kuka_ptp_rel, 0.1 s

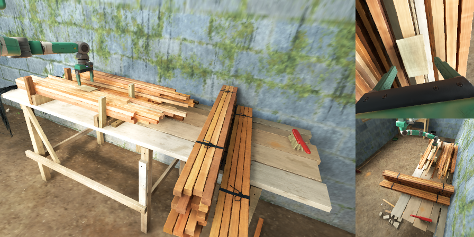R joints -48 78 86 63 -78 -88 -105, 605 179 178, 0 0 -100, -100 -1 0, 98. Torso joints 170. Base. Camera -379 -926 636, 82 34 -45, 42 -90 8

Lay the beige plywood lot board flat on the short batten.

PTP_REL {A1 -0.17, A2 1.59, A3 -0.69, A4 0.72, A5 -1.15, A6 -1.44, A7 -0.45}
GRIP(109.8)
